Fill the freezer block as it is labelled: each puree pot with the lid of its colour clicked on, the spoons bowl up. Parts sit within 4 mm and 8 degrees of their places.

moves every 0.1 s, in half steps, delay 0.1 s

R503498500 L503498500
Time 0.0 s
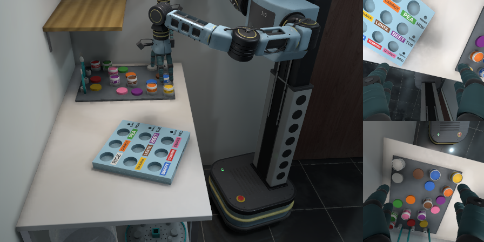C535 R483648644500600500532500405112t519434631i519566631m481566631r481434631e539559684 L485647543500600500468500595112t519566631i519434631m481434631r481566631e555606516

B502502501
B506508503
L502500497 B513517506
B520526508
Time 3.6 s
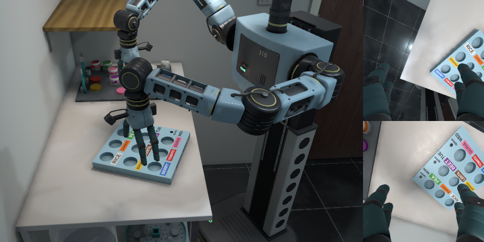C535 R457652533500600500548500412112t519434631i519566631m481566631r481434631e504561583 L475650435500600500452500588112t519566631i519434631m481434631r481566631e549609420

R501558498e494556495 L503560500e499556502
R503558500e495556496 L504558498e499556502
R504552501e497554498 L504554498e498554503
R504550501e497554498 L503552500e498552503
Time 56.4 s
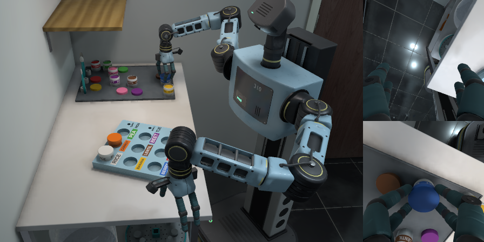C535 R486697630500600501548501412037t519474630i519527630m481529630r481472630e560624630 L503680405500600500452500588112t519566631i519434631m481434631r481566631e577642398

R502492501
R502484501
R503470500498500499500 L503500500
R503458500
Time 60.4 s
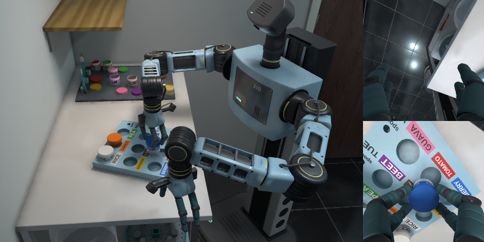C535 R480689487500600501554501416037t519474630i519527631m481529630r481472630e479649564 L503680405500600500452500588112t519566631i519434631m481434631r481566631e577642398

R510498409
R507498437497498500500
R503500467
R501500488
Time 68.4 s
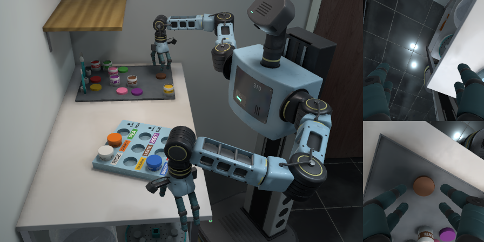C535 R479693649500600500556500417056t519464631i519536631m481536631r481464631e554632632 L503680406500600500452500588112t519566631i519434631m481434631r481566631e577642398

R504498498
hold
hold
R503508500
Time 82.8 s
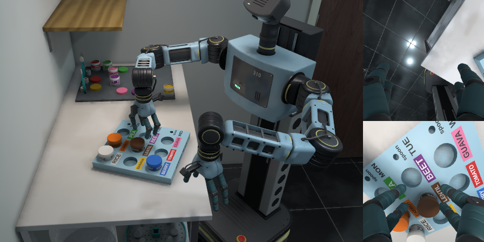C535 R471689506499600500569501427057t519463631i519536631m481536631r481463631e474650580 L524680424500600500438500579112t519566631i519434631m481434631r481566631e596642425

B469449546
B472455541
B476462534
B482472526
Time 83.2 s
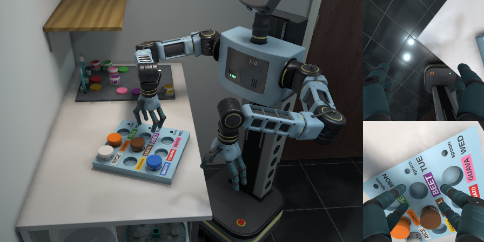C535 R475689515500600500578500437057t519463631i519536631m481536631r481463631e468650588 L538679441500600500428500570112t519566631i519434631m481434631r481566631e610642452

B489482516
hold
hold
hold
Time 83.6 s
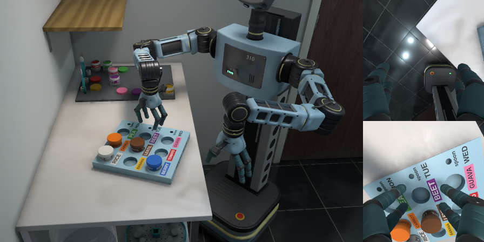C535 R475689518500600500580500440057t519463631i519536631m481536631r481463631e465650592 L541680446500600500426500567112t519566631i519434631m481434631r481566631e614642463

hold
hold
hold
hold
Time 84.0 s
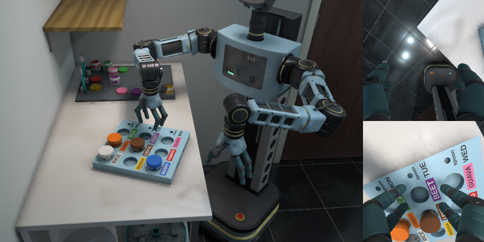C535 R476689518499600500580500440057t519463631i519536631m481536631r481463631e465650592 L542680446500600500426500567112t519566631i519434631m481434631r481566631e614642463

hold
hold
hold
R501498506
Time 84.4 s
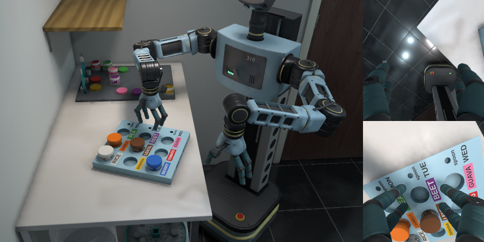C535 R476689517500600500580500440057t519463631i519536631m481536631r481463631e465650592 L542680445500600500426500567112t519566631i519434631m481434631r481566631e614642463

R499500514500502500500
R493500528500504500500
R487502556500510500500
R477502584500514500500
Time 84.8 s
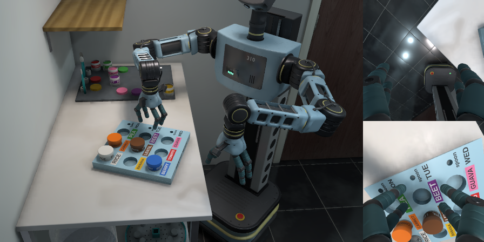C535 R475689520499600500579500439057t519463631i519536631m481536631r481463631e465650594 L542680445500600500426500567112t519566631i519434631m481434631r481566631e614642463

R472504607500518500500
R469504621500520500500
R469504628501520498500
R467504629501520498500
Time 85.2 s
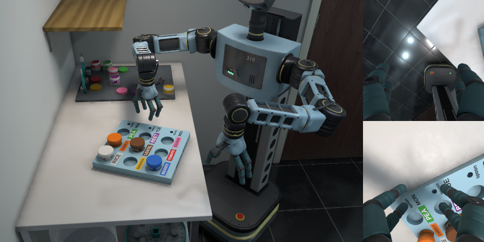C535 R470690538499600499572500431057t519463631i519536631m481536631r481463631e463650610 L541680446500600500426500567112t519566631i519434631m481434631r481566631e614642463

R467504629501520498500
R467504629503522500500
R467504629503522500500
R467504629503522500500
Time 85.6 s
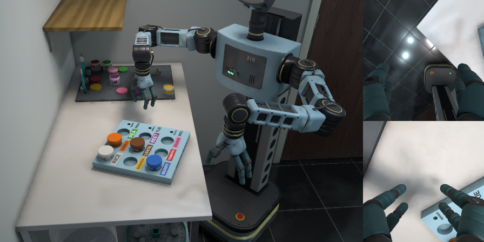C535 R464691559500600499563500423057t519463631i519536631m481536631r481463631e466647633 L541680446500600500426500567112t519566631i519434631m481434631r481566631e614642463

R467504629501520498500
R469504628501520498500
R469502628501520498500
R468504625502522501500e581462579
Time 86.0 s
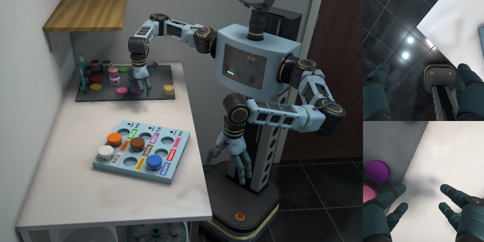C535 R458692581500600499553499415057t519463631i519536631m481536631r481463631e477640653 L541680446500600500426500567112t519566631i519434631m481434631r481566631e614642463

R469502621502520501500e579470567
R473502609502518501500
R479502585502514501500
R487502559502510501500
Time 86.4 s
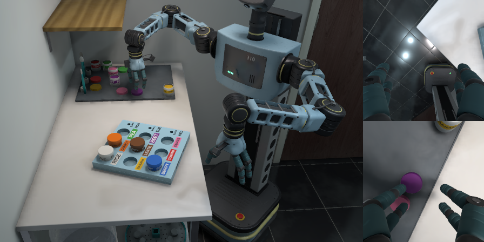C535 R453692601500600499543499410057t519463631i519536631m481536631r481463631e491634666 L541680446500600500426500567112t519566631i519434631m481434631r481566631e614642463

R494500531
hold
hold
hold
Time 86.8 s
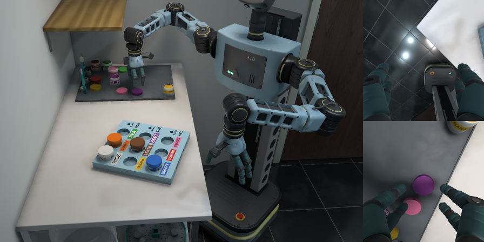C535 R451692607500600500540500409057t519463631i519536631m481536631r481463631e496632669 L541680446500600500426500567112t519566631i519434631m481434631r481566631e614642463

hold
hold
hold
R503498500
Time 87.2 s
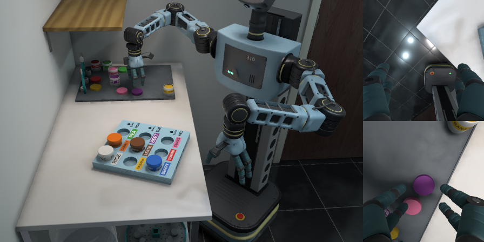C535 R451692607500600500540500409057t519463631i519536631m481536631r481463631e496632669 L541680446500600500426500567112t519566631i519434631m481434631r481566631e614642463

hold
hold
R504508501
R504518501501500498500
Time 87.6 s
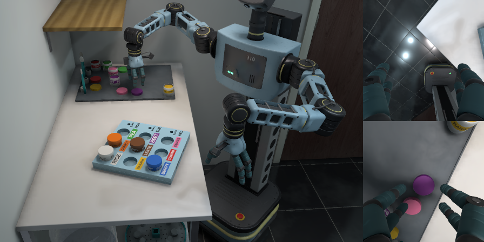C535 R451692607500600500540500409057t519463631i519536631m481536631r481463631e496632669 L541680446500600500426500567112t519566631i519434631m481434631r481566631e614642463

R504540501
R503556500
R503560500
R503554500
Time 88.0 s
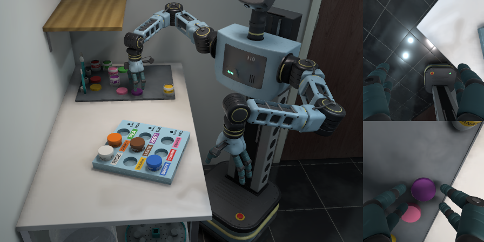C535 R452700607501600501540500409057t519463631i519536631m481536631r481463631e495632669 L541680446500600500426500567112t519566631i519434631m481434631r481566631e614642463

R503538500
R503526500
R503514502
hold
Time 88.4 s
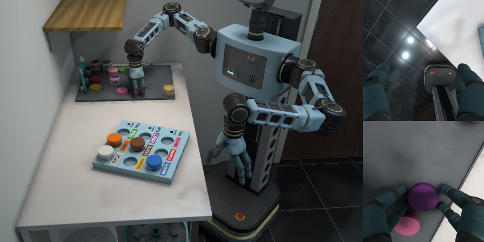C535 R452706607501600501540500409057t519463631i519536631m481536631r481463631e494632668 L541680446500600500426500567112t519566631i519434631m481434631r481566631e614642463

R502504501m500500501
Ri500500501
Rr500501501
hold
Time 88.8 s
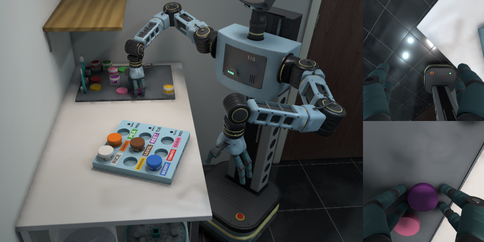C535 R452706607500600500540500409056t519463631i519536631m481536631r481463631e494632668 L542680446500600500426500567112t519566631i519434631m481434631r481566631e614642463

Rt499512500i500488500m500488500r500512500
hold
Rt500511501i500488500m500488500
Rt500501501i500494500m500498500r500505500
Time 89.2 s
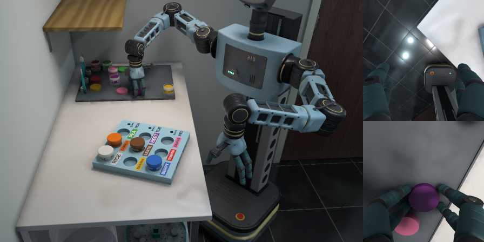C535 R452706606500600500540500409042t518473631i519531631m481532632r481469631e494632668 L542680446500600500426500567112t519566631i519434631m481434631r481566631e614642463

Rt500498500i500494500m500500499r500501500
Rt500503499i500495499m500494499r500504499
Rt500507498i500489497m500488498r500510498
Rt500512497i500483496m500482496r500515496
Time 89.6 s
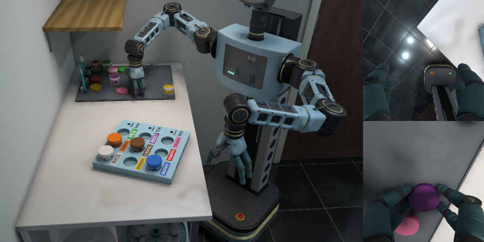C535 R452706606500600500540500409040t519474631i519530631m481532631r481471631e494632668 L542680446500600500426500567112t519566631i519434631m481434631r481566631e614642463

Ri500483496m500482496r500516496
hold
Rt500509498
hold
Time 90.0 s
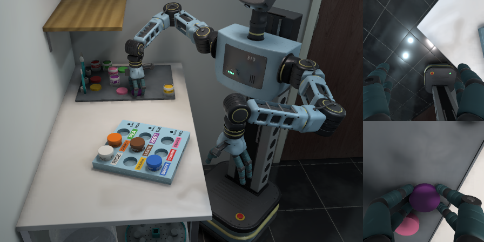C535 R452706606500600500541500409036t519476631i519528631m481531631r481472631e494632668 L542680446500600500426500567112t519566631i519434631m481434631r481566631e614642463

hold
R499492504
R495476503
R479454504500502500500
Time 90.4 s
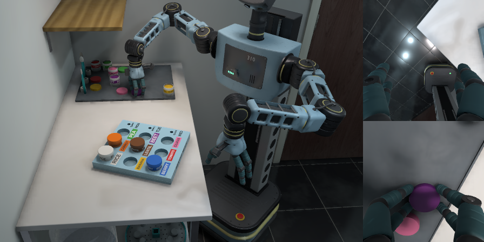C535 R452706607500600500540500409036t519476631i519528631m481531631r481472631e494632668 L541680446500600500426500567112t519566631i519434631m481434631r481566631e614642463

R462436506
R436428511
R416432520
R405450537e468522480
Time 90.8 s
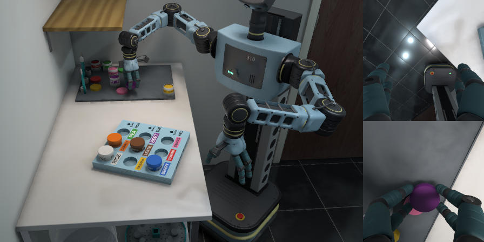C535 R444696608501600500540500408036t519476631i519528631m481531631r481472631e493633667 L541680446500600500426500567112t519566631i519434631m481434631r481566631e614642463

R404470554e472516481
R415486573e483512489
R430494583
R450496573
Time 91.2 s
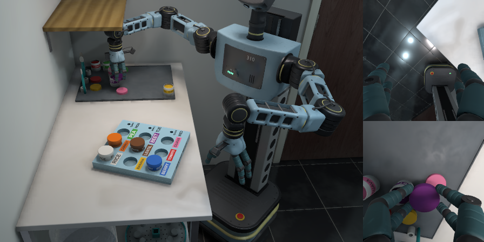C535 R428690617501600499540499408036t519476631i519528631m481531631r481472631e488635664 L541680446500600500426500567112t519566631i519434631m481434631r481566631e614642463

R468498554
R485500529
R496500512
hold
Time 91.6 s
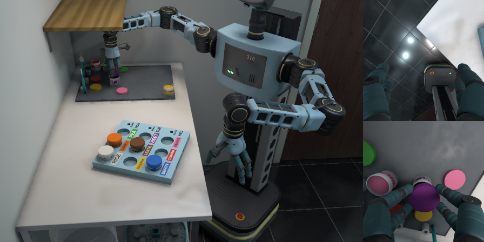C535 R422690626501600499540499408036t519476631i519528631m481531631r481472631e488635664 L541680446500600500426500567112t519566631i519434631m481434631r481566631e614642463

hold
hold
R503508502502498501500t499512497i501480494m501477494r501520495
R505518504t499513496i501478493m501476493r501521494
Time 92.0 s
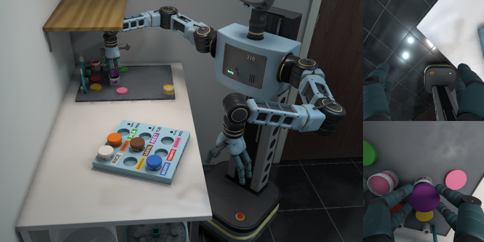C535 R422691626501600500540500408036t519476631i519528631m481531631r481472631e488635664 L541680446500600500426500567112t519566631i519434631m481434631r481566631e614642463

R505526504m501476493r501521494
R503526502i501479494m501476493
R503524502499500502500
R502522501t500511497i501483495m501480495r501518495
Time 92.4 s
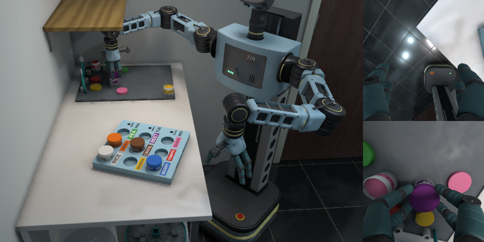C535 R422695626500600501541500409035t519476630i519527631m481530631r481472631e489635664 L541680446500600500426500567112t519566631i519434631m481434631r481566631e614642463

R503522500t499509498i501486496m501483496r501515496
R503520500i501486496m501482496r501515496
R503526500t499510498i501484496m501480495r501518496
R502528501t500512496i501482495m501478494r501520494
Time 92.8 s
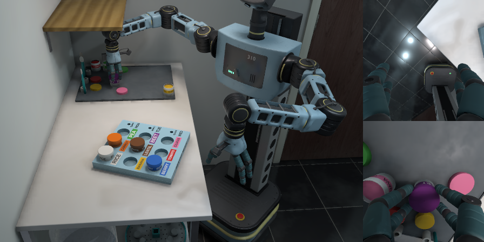C535 R422697626499600500540500409035t519476631i519527630m481530631r481472631e489635664 L542680446500600500426500567112t519566631i519434631m481434631r481566631e614642463

R500528503t500514496i500479494m500477494r500522494
R500524503
R500516503i500480494
R500504503
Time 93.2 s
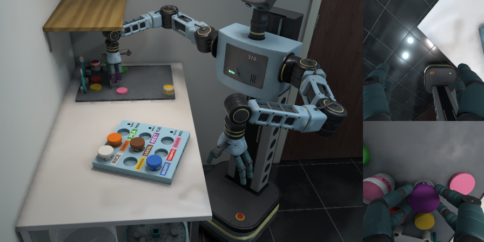C535 R422697626498600500540500409034t519476630i519526630m481530631r481472631e489635664 L542680445500600500426500567112t519566631i519434631m481434631r481566631e614642463

R500486503
R502468501
R502458501
R504456501t499509498i500486497m500484497r500515497
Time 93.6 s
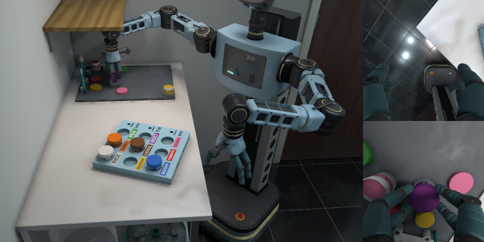C535 R422695626500600500541500409034t519476630i519526630m481530631r481472631e489635664 L541680446500600500426500567112t519566631i519434631m481434631r481566631e614642463

Rm500484496r500515496
R503484500t499510498i500484496m500482496r500517496
Rt500512497i500482495m500480495r500519495
Rt500513496i500480494m500478494r500521494
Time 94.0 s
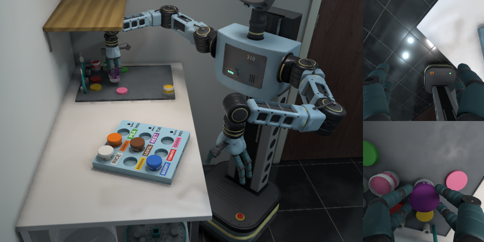C535 R422690626500600500541500409035t519476631i519527631m481530631r481472631e489634665 L541680446500600500426500567112t519566631i519434631m481434631r481566631e614642463

Rt500514496i500479493m500476493r500522493
hold
R506498492t499513496
R510498480500498500500
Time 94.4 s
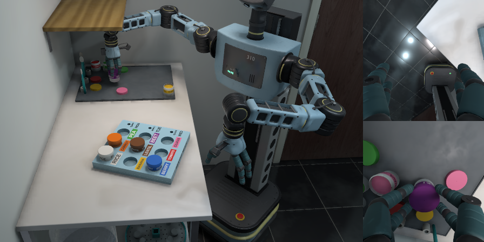C535 R422690626500600500540500409034t520476630i519527631m481530631r481472631e489634665 L541680446500600500426500567112t519566631i519434631m481434631r481566631e614642463

R522500456500496500500
R534500427500494500500
R545500401500492500500
R553500384500490500500e469522475
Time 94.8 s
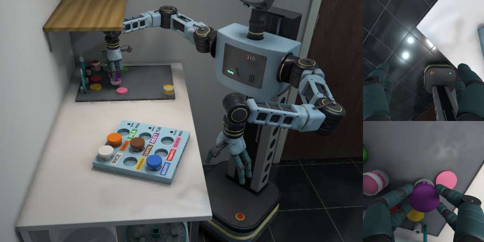C535 R426691618500600500543500410034t519476630i519527631m481530631r481472631e488635664 L541680446500600500426500567112t519566631i519434631m481434631r481566631e614642463

R556500376500490500500
R556502376500490500500
R559500376498490499500
R559502376498488499500
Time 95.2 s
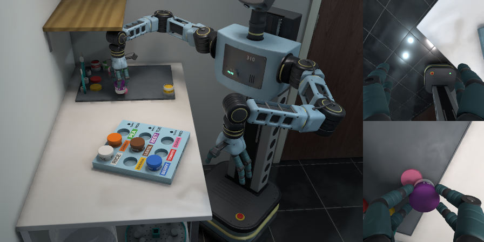C535 R435691597499600501548501412034t519476630i519527631m481530631r481472631e482638659 L541680446500600500426500567112t519566631i519434631m481434631r481566631e614642463

R560500374498488499500
R561498377498488499500
R561496377498488499500
R561492377497488500500
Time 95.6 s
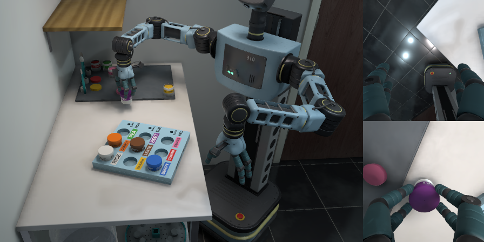C535 R445691576500600501554501416034t519476630i519527631m481530631r481472631e473643648 L541680446500600500426500567112t519566631i519434631m481434631r481566631e614642463

R559486376499488502500
R558480378499488502500
R556478376498488499500
R553480377498488499500
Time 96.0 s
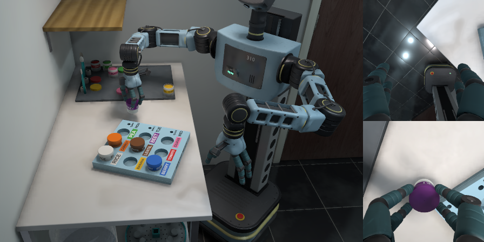C535 R454689554499600501560501420034t519476630i519527631m481530631r481472631e466648631 L541680446500600500426500567112t519566631i519434631m481434631r481566631e614642463

R552486375498488499500e486504375
R550494374499490502500
R549500376499490502500
R545506381499490502500
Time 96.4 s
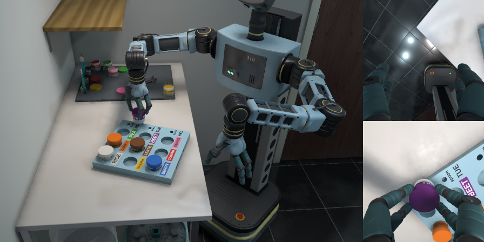C535 R463687533500600501565501424034t519476630i519527631m481530631r481472631e463649610 L541680446500600500426500567112t519566631i519434631m481434631r481566631e614642463

R537508397497490500500
R526508424
R517504455497496500500
R508502481
